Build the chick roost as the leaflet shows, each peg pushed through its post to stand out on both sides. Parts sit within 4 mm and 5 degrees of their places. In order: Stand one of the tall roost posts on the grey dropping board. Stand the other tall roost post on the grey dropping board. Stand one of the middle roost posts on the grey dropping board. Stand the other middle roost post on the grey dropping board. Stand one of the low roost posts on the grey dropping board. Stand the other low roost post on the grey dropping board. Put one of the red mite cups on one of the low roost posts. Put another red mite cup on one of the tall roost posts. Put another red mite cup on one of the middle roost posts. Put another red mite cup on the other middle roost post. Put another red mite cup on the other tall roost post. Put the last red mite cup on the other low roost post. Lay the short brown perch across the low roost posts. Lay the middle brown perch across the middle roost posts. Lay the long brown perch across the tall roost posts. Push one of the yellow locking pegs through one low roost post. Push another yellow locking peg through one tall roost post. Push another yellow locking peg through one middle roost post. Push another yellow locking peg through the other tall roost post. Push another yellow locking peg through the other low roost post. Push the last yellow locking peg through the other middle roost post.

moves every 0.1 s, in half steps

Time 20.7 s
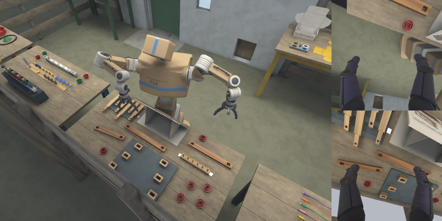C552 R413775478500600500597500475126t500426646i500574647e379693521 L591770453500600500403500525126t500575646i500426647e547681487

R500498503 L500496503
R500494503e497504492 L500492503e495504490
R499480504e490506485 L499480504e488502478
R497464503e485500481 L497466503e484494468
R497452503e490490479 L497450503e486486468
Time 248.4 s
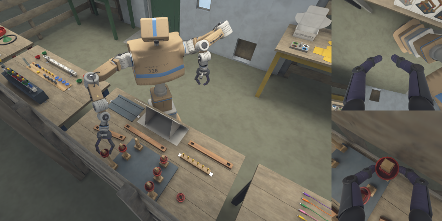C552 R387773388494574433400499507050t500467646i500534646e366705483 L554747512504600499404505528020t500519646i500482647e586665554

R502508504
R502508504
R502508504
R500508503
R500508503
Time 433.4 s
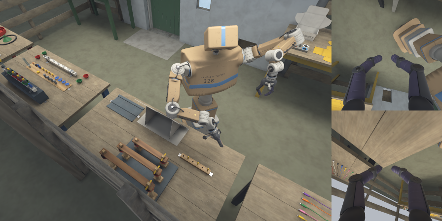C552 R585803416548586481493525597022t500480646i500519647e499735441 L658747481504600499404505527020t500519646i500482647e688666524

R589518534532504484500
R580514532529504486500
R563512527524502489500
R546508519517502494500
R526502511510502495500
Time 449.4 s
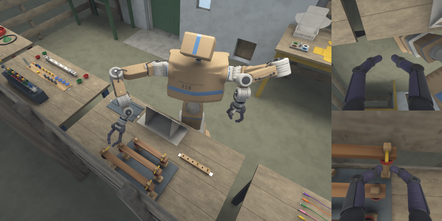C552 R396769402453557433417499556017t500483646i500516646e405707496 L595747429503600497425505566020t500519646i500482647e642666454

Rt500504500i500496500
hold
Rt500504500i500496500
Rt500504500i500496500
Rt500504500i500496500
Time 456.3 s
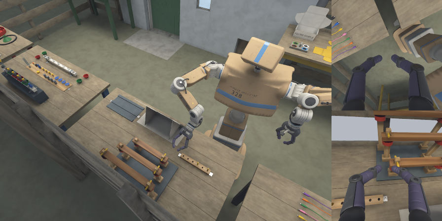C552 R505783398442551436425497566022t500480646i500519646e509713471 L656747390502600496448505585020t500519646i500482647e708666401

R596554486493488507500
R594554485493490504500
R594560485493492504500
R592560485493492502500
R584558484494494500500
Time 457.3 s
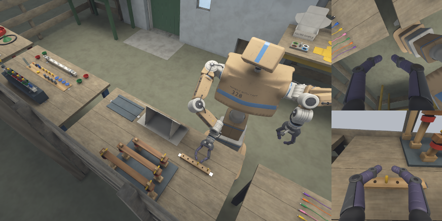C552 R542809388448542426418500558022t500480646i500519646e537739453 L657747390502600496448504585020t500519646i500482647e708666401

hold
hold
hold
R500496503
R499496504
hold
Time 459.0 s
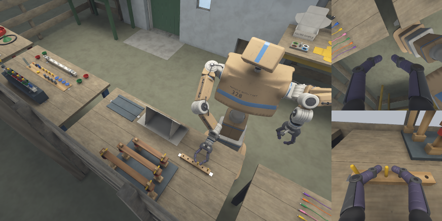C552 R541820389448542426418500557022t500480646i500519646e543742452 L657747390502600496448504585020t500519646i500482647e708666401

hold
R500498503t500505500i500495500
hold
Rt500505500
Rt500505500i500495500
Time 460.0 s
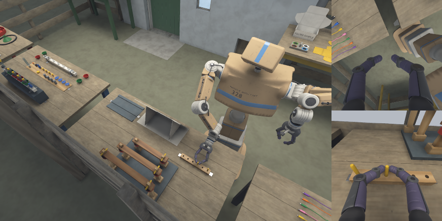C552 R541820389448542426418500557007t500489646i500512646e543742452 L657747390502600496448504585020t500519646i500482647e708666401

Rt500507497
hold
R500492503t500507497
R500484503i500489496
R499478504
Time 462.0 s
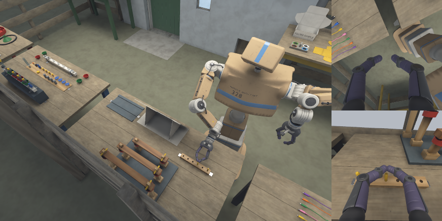C552 R541812389448542426418500557000t500494646i500507647e539739452 L657747390502600496448504585020t500519646i500482647e708666401

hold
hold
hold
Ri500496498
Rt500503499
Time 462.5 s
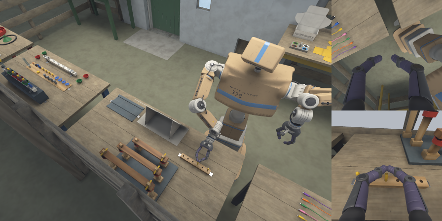C552 R541812389448542426418500557000t500493646i500507647e539739452 L657747390502600496448504585020t500519646i500482647e708666401

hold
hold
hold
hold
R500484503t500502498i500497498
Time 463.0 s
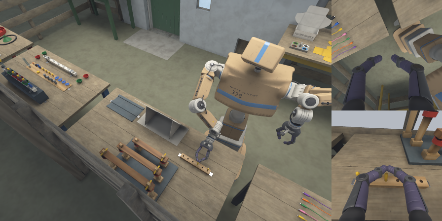C552 R541812389448542426418500557000t500493646i500507646e539739452 L657747390502600496448504585020t500519646i500482647e708666401

R502472504t500497499i500502499
R502476504t500489500i500510500
Rt500486501i500513501
hold
Rt500495500
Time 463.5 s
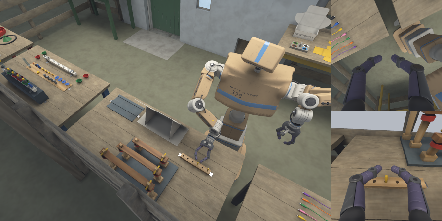C552 R541809389448542426418500557022t500480646i500519647e537738453 L657747390502600496448504585020t500519646i500482647e708666401

R500500503t500499500
R499516504499500499500
R499534504497500497500
R499540504497500497500t500501500i500499500
R502534504
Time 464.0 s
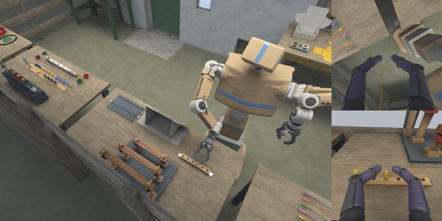C552 R541816389448542425418502557023t500480646i500520647e540739452 L657747390502600496448504585020t500519646i500482647e708666401

R502526504
R500520506
R500512503
R500506503
hold
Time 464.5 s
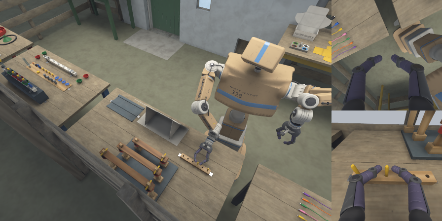C552 R541820389448542425418502557022t500480646i500519647e543741451 L657747390502600496448504585020t500519646i500482647e708666401

R499498504
Rt500505500i500494500
hold
Rt500505500i500494500
Rt500505500i500494500
Rt500505500i500494500
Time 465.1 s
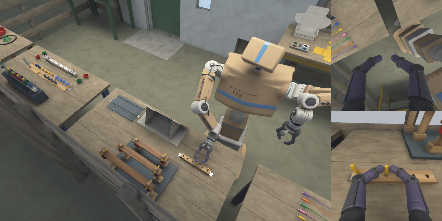C552 R541820389449542425418502557010t500486646i500512647e543741452 L657747390502600496448504585020t500519646i500482647e708666401

Rt500505500i500494499
Rt500502499i500496498
Rt500505497i500491495
Rt500507496i500487494
R500492503i500488495
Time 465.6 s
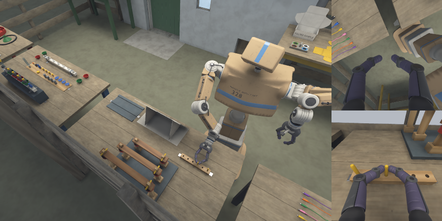C552 R541820389449542425418502557005t500488646i500510646e543741452 L657747390502600496448504585020t500519646i500482647e708666401

R500486503
R500478503t500507497
R500474503
R500466503
R500464503
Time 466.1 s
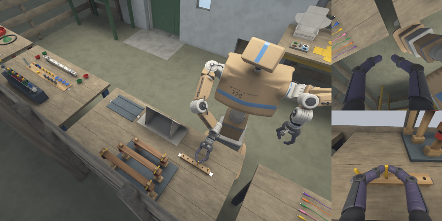C552 R542815389449542425418502557005t500488646i500510647e540739452 L657747390502600496448504585020t500519646i500482647e708666401

R499474501
hold
hold
hold
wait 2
R500498506
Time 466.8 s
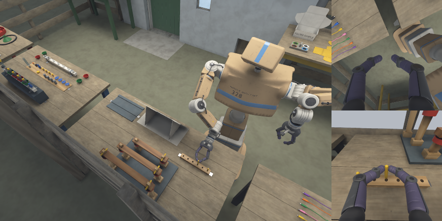C552 R541812389449542425418502557005t500488646i500510647e538738452 L657747390502600496448504585020t500519646i500482647e708666401

hold
hold
hold
R486486500494506494500
R470476497490512488500
R455464493485518481500
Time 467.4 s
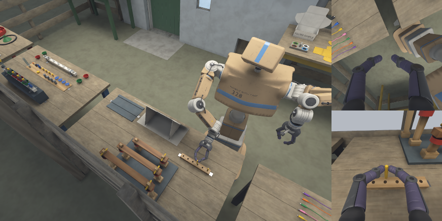C552 R539810388447541426421507561005t500488646i500510647e536737453 L657747390502600496448504585020t500519646i500482647e708666401

R446460493484522476500
R442456494481524474500
R443456496480524475500
R443458496480524475500
R445460497482522475500
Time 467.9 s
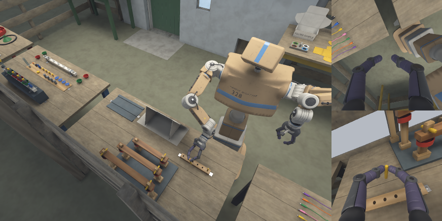C552 R524801387441542431439533572005t500488646i500510647e525732458 L657747390502600496448504585020t500519646i500482647e709666401

R446460499481522474500
R446462501481524474500
R445462503481524474500
R448464506482522475500
R449466507482522475500
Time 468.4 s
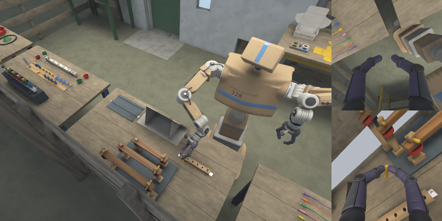C552 R510792386438545436464557574005t500488646i500510647e516728466 L657747390502600496448504585020t500519646i500482647e709666401

R448468508484524474500
R449470510484524474500
R449472513484524474500
R451474514482524475500
R452474515484524474500
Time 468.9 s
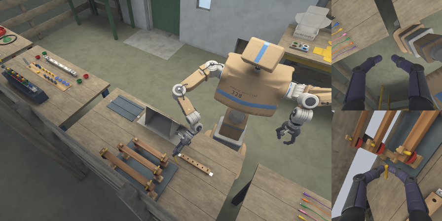C552 R497785389436551442495573569005t500488646i500510647e509727474 L657747390502600496448504585020t500519646i500482647e709666401

R452476518484524474500
R454478520484524474500
R454482522484524474500
R453482524485526475500
R454484525485526475500
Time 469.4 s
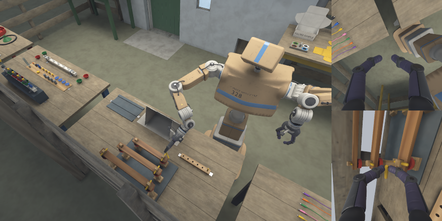C552 R484781394437558448527579555005t500488646i500510647e504727481 L656747390502600496448504585020t500519646i500482647e709666401

R455486527487526473500
R457490531487526473500
R457492534487528473500
R458494535487528476500
R457496537487528476500
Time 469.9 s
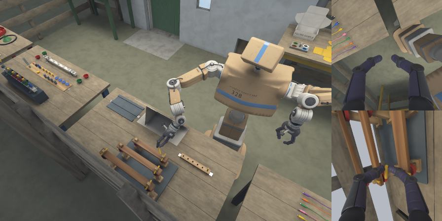C552 R472779402440566455556575535005t500488646i500510647e501727487 L656747390502600496448505585020t500519646i500482647e709666401

R460500536487528476500
R459502541488530475500
R463504542489530476500
R463506545490530479500
R464508546490532479500
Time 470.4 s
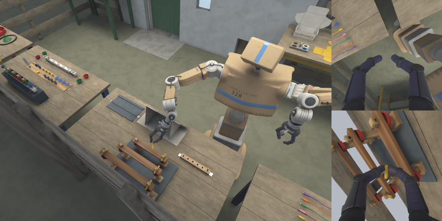C552 R462781412444574463577563510005t500488646i500510647e499727493 L656747390502600496448505585020t500519646i500482647e709666401

R464508546490532479500
R465512549491532480500
R465516552491532480500
R467516552490532482500
R467518555490534482500
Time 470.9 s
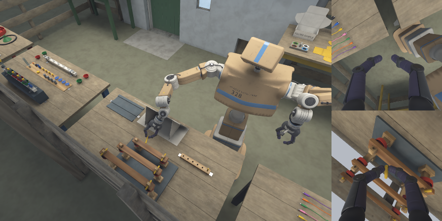C552 R452786424448581471585548481005t500488646i500510647e498727498 L656747390502600496448505585020t500519646i500482647e709666401

R469520556491534483500
R470520557491534486500
R472522559491536486500
R473524554491534486500
R478526535493524490500
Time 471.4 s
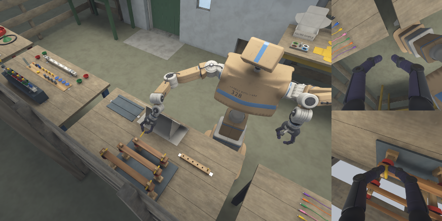C552 R444792439452585480581534452005t500488646i500510647e497728504 L656747390502600496448505585020t500519646i500482647e709666401

R483530515496514496500
R490524499499506499500
R497514494
hold
hold
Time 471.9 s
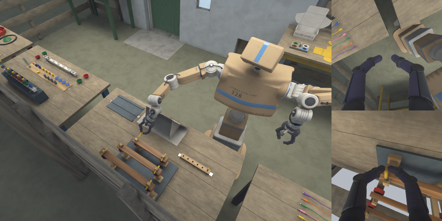C552 R441798440453586481578531446005t500488646i500510647e497731502 L656747390502600496448505585020t500519646i500482647e709666401

R504496501
hold
hold
hold
R506494500
R507494498
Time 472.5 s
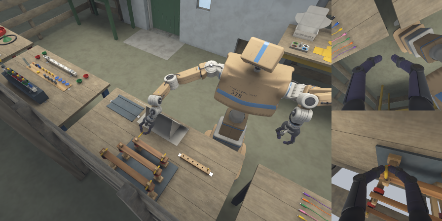C552 R441798440453586481578531446005t500488646i500510647e497731502 L656747390502600496448505585020t500519646i500482647e708666401

hold
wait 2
R503496500
R503498497
R500500494
R500500494
